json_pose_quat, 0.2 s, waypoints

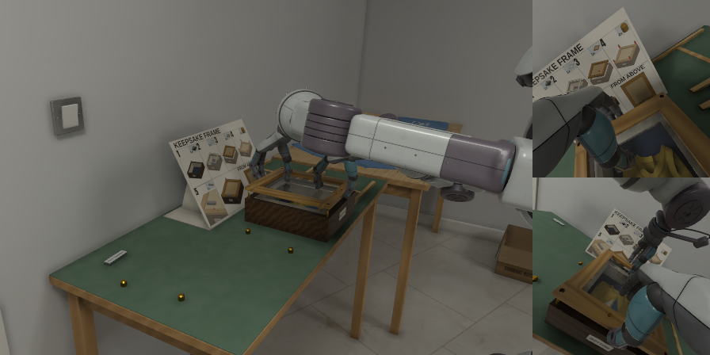R 692 -122 128, 15 2 -99, 99 7 15, 75, tips 22 10 153, 30 105 155, 5 106 154. L 907 -111 128, -14 -1 -99, -99 -7 14, 75, tips 21 -10 153, 30 -106 155, 6 -106 154. Base. Camera 200 1128 637, 48 -81 -34, -85 -52 3
{"right": {"position": [0.692, -0.122, 0.128], "rotation": [0.046, 0.679, 0.730, 0.058], "gripper": 0.075, "thumb": [0.022, 0.010, 0.153], "index": [0.030, 0.105, 0.155], "middle": [0.005, 0.106, 0.154]}, "left": {"position": [0.907, -0.111, 0.128], "rotation": [0.049, 0.731, -0.679, -0.049], "gripper": 0.075, "thumb": [0.021, -0.010, 0.153], "index": [0.030, -0.106, 0.155], "middle": [0.006, -0.106, 0.154]}, "base": [0.000, 0.000, 0.000]}

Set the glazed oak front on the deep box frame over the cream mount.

{"right": {"position": [0.695, -0.122, 0.130], "rotation": [0.048, 0.680, 0.729, 0.061], "gripper": 0.060, "thumb": [0.022, 0.031, 0.152], "middle": [0.006, 0.106, 0.154]}, "left": {"position": [0.902, -0.113, 0.127], "rotation": [0.052, 0.730, -0.679, -0.051], "gripper": 0.060, "index": [0.030, -0.097, 0.155], "middle": [0.006, -0.095, 0.153]}}
